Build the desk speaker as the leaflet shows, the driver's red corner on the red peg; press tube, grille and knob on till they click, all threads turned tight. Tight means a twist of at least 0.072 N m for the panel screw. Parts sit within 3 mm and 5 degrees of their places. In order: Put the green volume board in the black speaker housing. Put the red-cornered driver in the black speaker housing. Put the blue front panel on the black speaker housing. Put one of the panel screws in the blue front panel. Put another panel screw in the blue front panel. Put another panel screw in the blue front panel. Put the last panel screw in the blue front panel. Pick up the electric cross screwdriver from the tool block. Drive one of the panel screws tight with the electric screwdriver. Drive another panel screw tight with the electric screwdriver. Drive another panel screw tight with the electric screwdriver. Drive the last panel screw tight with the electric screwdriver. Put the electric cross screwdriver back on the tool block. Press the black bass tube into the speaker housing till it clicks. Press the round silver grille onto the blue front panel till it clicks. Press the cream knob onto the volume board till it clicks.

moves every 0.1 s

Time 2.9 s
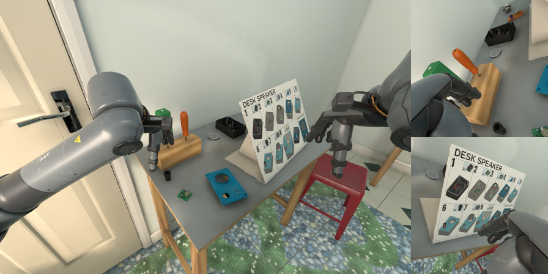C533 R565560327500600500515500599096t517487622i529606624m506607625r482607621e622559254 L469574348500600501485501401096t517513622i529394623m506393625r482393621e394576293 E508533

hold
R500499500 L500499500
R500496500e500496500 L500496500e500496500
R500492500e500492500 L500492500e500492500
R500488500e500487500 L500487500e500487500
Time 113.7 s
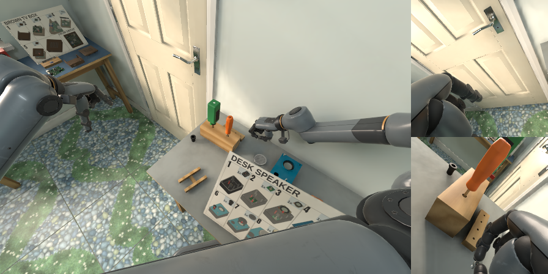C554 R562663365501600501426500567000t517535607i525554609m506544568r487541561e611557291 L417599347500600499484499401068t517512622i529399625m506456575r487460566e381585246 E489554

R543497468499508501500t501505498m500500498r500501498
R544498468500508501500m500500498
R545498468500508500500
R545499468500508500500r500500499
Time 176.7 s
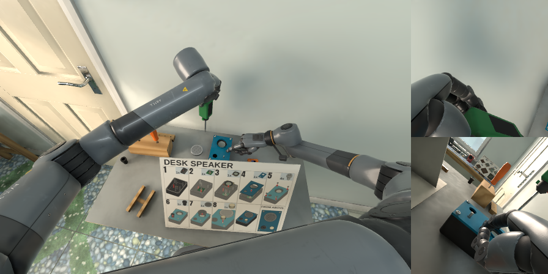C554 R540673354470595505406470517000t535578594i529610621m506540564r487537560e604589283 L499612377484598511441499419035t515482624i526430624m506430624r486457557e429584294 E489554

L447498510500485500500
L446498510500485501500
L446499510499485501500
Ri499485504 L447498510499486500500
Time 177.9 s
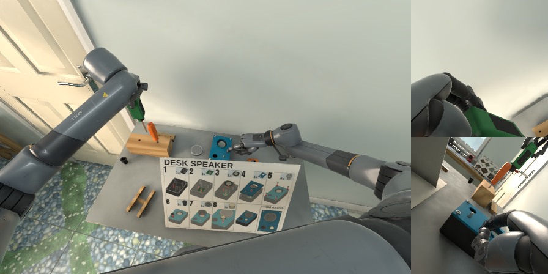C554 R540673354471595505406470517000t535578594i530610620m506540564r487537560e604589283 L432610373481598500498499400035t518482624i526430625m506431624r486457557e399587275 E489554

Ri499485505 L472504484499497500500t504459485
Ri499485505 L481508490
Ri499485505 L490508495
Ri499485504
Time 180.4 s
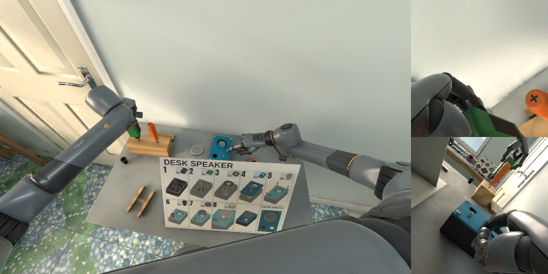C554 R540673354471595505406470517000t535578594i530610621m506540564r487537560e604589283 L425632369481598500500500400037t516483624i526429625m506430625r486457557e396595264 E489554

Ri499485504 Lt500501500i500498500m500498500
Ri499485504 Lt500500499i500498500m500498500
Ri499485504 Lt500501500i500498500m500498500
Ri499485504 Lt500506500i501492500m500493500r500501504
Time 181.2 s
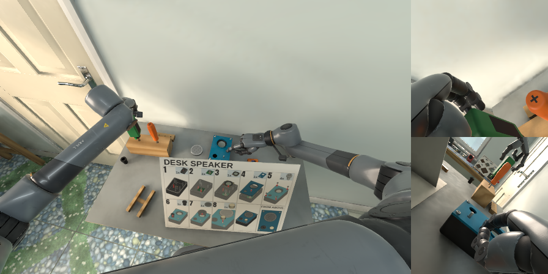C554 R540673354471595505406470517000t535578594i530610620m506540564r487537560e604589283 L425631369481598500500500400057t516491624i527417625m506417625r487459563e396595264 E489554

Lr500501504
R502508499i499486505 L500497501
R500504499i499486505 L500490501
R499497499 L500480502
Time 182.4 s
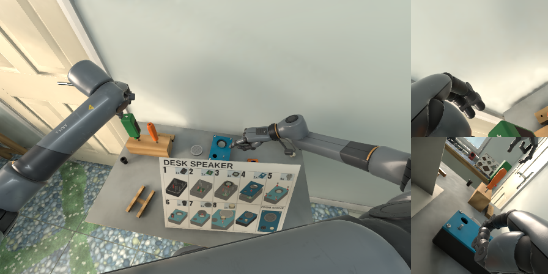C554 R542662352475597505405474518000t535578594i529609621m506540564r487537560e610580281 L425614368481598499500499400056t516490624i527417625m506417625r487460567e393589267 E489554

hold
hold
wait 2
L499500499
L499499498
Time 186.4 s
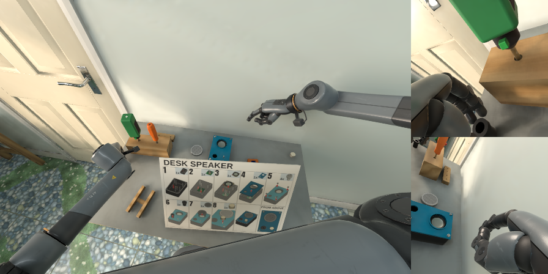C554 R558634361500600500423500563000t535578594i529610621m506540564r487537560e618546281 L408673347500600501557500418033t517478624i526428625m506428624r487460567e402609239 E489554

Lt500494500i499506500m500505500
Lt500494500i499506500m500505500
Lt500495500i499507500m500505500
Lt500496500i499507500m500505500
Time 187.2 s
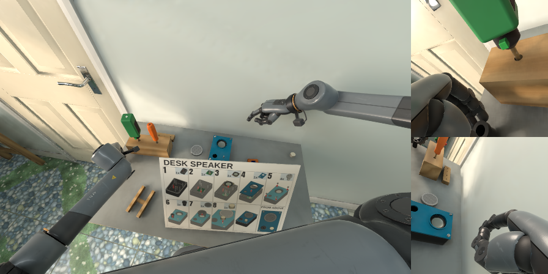C554 R558634361500600500423500563000t535578594i529610621m506540564r487537560e618546281 L408673347500600501557500418020t517474624i525437625m506437624r487459566e402609239 E489554

Lt501485497i499508499m500503499r500500497
Li499508498m500504499
Lt501488497r500500497
Li499509497m500505498r500500497
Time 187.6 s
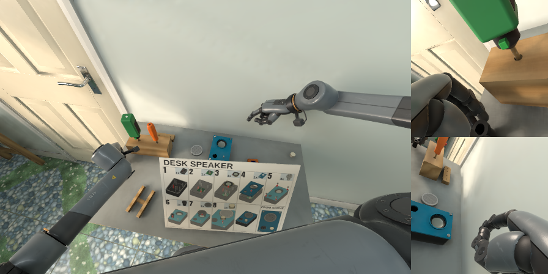C554 R558634361500600500423500563000t535578594i529610621m506540564r487537560e618546281 L408673347500600501557500418017t516471624i525437625m506437625r487459563e402609239 E489554

Lr500500497
hold
L500497500t502487497m500505498r500500497
L500484500
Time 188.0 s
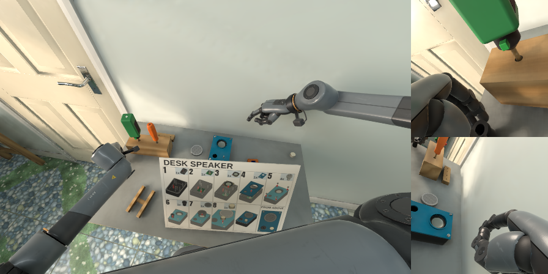C554 R558634361500600500423500563000t535578594i529610621m506540564r487537560e618546281 L408672347500600500557500418017t516471624i525438625m506438624r487459559e402609239 E489554

L500469500500501500500r500499497
L500456500500502500500t502486496i499509497e486490498
L499449500500505500500t502485496m500506498r500499499e482486499
L500451500499510500500t502484495i499510497m500506497r500499499e480484499
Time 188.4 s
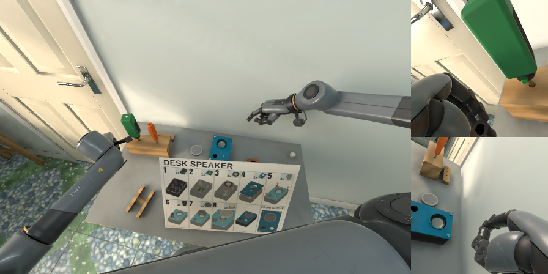C554 R558634361500600500423500563000t535578594i529610621m506540564r487537560e617546281 L408653347500600501552501415017t516471624i525438625m506438624r487458557e396606238 E489554

L500456500499516500500r500499499e479481498
L500459501500518500500
L499461501500519499500
L499463500499519499500
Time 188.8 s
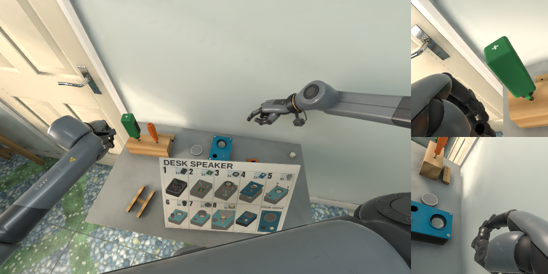C554 R558634361500600500423500563000t535578594i529610621m506540564r487537560e618546281 L408636347500600501528500404016t516471623i525438625m506438624r486457556e388597237 E489554

L500463500500518500500
L500463500500518500500
L501462500500519499500
L506464500500518499500
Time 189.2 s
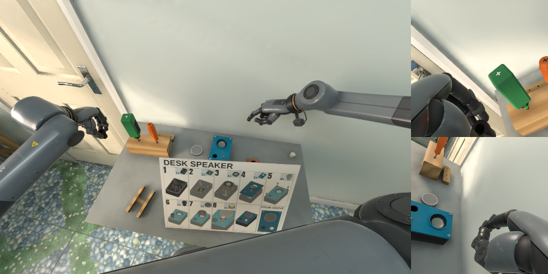C554 R558634361500600500423500563000t535578594i529610621m506540564r487537560e618547281 L408620347500600501501501400016t516471623i525438625m506438624r486457556e381588237 E489554

L512467501500518500500
L520472501500518500500
L528479501499518500500
L533488501499518499500
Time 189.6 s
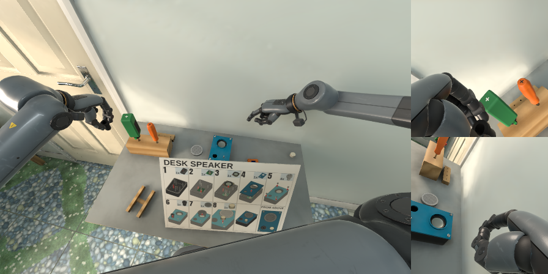C554 R558634361500600500423500563000t535578594i529610621m506540564r487537560e618547281 L418609347500600500474500403016t516471623i525438625m506438624r486457556e378582242 E489554

L536495501500519499500
L537499501500519499500
L537499501500518500500
L537499501500518500500
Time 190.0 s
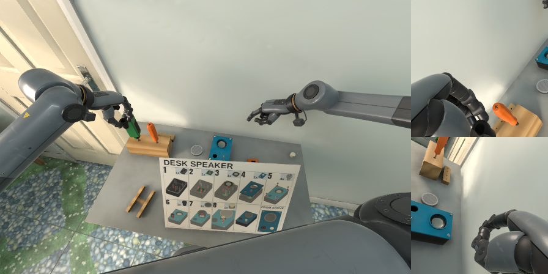C554 R558634361500600500423500563000t535578594i529610621m506540564r487537560e618546281 L434609348500600500448500414016t516471623i525438625m506438624r486457556e381583249 E489554

L536500501500518499500
L536500501500518499500
L537500501500518500500
L537499500500518500500
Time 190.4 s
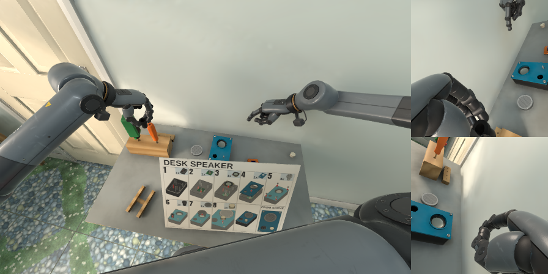C554 R558634361500600500423500563000t535578594i529610621m506540564r487537560e618546281 L450609348500600500427500432016t516471623i525438625m506438624r486457556e385584258 E489554

L536499500500519499500
L536500501500519499500
L537500501500518500500
L537500501500518500500
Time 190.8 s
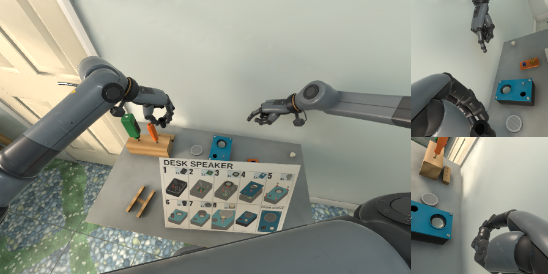C554 R558634361500600500423500563000t535578594i529610621m506540564r487537560e618546281 L466609348500600500411500454016t516471623i525438625m506438624r486457556e391584269 E489554

L537501501500518500500
L536504500500518499500
L535509500500518499500
L532514501500518500500
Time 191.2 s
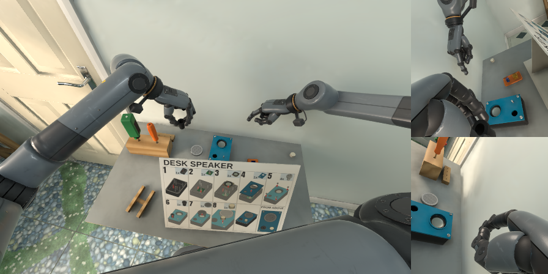C554 R558634361500600500423500563000t535578594i529610621m506540564r487537560e618546281 L481612348500600499402500480016t516471623i525438625m506438624r486457556e400584279 E489554

L530519501500518500500
L527524500500518499500
L523528500501518499500
L520530500501519500500
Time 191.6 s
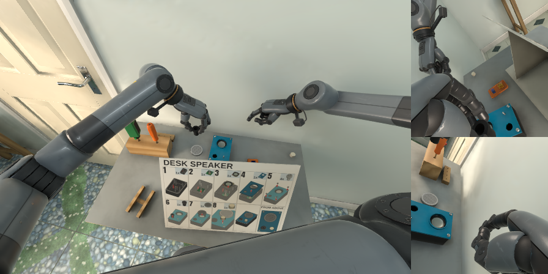C554 R558634361500600500423500563000t535578594i529610621m506540564r487537560e617546281 L492623348500600499400500507016t516471623i525438625m506438624r486457556e411585285 E489554

L518531500500519500500
L518532500500518500500
L519533500500517500500
L521537500501516500500
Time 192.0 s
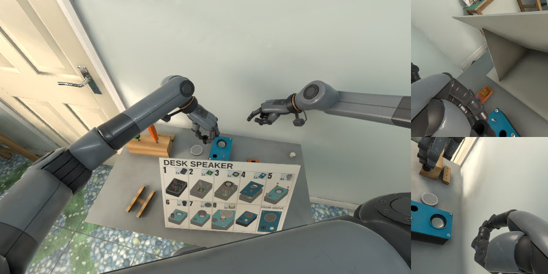C554 R558634361500600500423500563000t535578594i529610621m506540564r487537560e618546281 L500637348500600499406500534016t516471623i525438625m506438624r486457556e423587290 E489554

L523540500501513499500
L521540500500508500500
L518536500
L512530500501500500500
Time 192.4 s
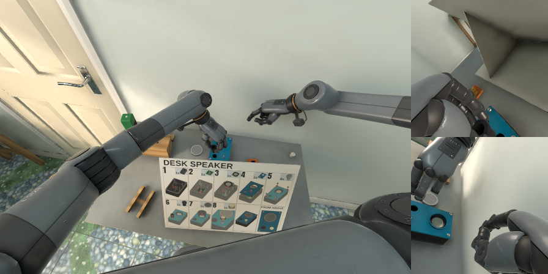C554 R558634361500600500423500563000t535578594i529610621m506540564r487537560e617546281 L509654348500600499410500543016t516471623i525438625m506437624r486457556e437588292 E489554

L506523500
L502512500
hold
L499500500
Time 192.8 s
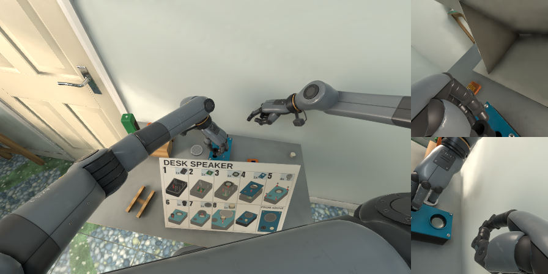C554 R558634361500600500423500563000t535578594i529610621m506540564r487537560e618546281 L510658348500600499410500543016t516471623i525438625m506438624r486457556e442589292 E489554

hold
L500501500
L501506500498500502500
L501510500495500503500
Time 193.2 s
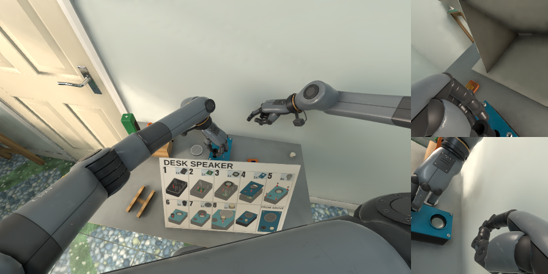C554 R558634361500600500423500563000t535578594i529610621m506540564r487537560e618546281 L510660348498600497410500543016t516471623i525438625m506438624r486457556e443589292 E489554

L500512500
L500512500499500501500
L500510499
L500507499
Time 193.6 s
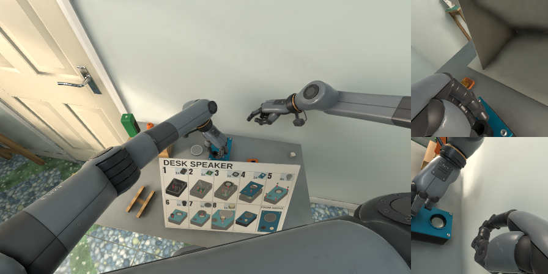C554 R558634361500600500423500563000t535578594i529610621m506540564r487537560e617546281 L510665348497600495410499543016t516471623i525438625m506438624r486457556e449588292 E489554

hold
hold
hold
hold
Lt501489497i499508497m500505498
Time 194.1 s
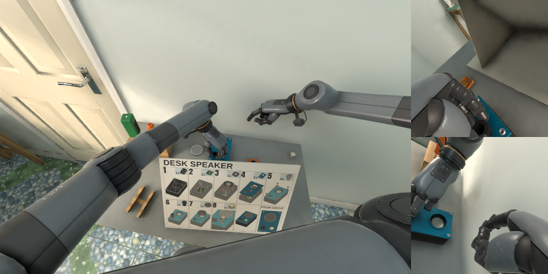C554 R558634361500600500423500563000t535578594i529610621m506540564r487537560e617546281 L510665348497600495410499543016t516471623i525438625m506437624r486457556e450588292 E489554

Lt500496499i500503499m500502499
Lt500501500i500499500m500499500
Li500498500m500498500
Lt500501500i500498500m500498500
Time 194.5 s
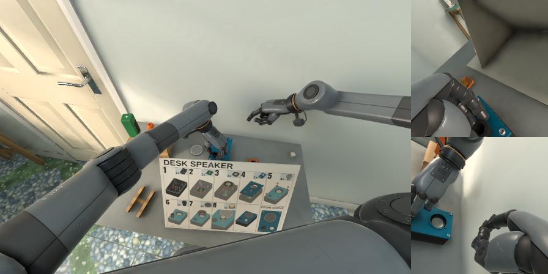C554 R558634361500600500423500563000t535578594i529610621m506540564r487537560e617546281 L510665348497600495410499543020t516473623i525435625m506436624r486457556e450588292 E489554

Lt500502500i500498500m500498500
Li500498500m500498500
Lm500498500
L500499500t501500500i500497500r500502505
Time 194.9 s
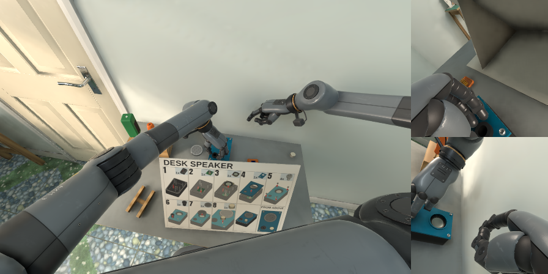C554 R558634361500600500423500563000t535578594i529610621m506540564r487537560e618546281 L510665348497600495410499543024t516474623i525433625m506433624r486458556e450588292 E489554

L500498500i500498499r500501505
L500496500r500500506
L500495500r500501506
L500494500i500501500
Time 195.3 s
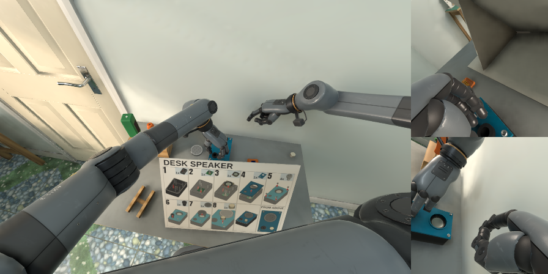C554 R558634361500600500423500563000t535578594i529610621m506540564r487537560e617546281 L510664348497600495410499543025t517474623i525432624m506433624r487459565e449588292 E489554

L499496500r500501503
L500497500
L500499500
hold
hold
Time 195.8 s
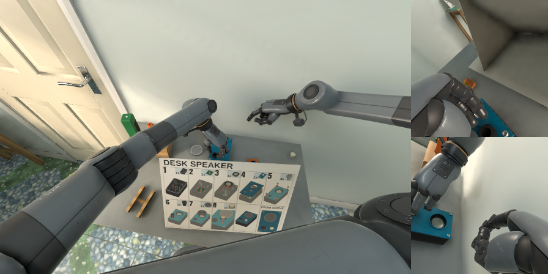C554 R558634361500600500423500563000t535578594i529610621m506540564r487537560e617546281 L510663348497600495410499543025t517474623i525433624m506433624r487460566e448588292 E489554

hold
L500500500502500498500t500495500i500504500m500505500
L500499499505500497500t500490500i499510500m500510500
L499499499504500498500t501491498i500503499m500503499r500500499
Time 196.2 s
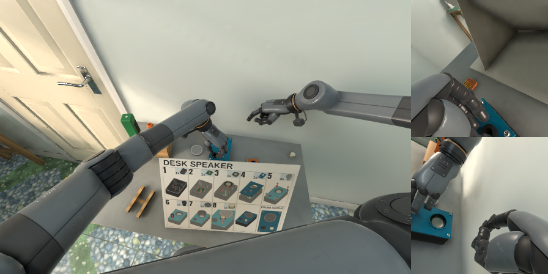C554 R558634361500600500423500563000t535578594i529610621m506540564r487537560e617546281 L510662348499600499410500543012t517468623i525439625m506440624r487460566e444590291 E489554

Lt500499500i500501500m500501500r500500501
Lt500498501i500503501m500503501r500500501
Lt501491498i500506499m500505499r500500499
Lt499500500i500501500m500501500r500499500
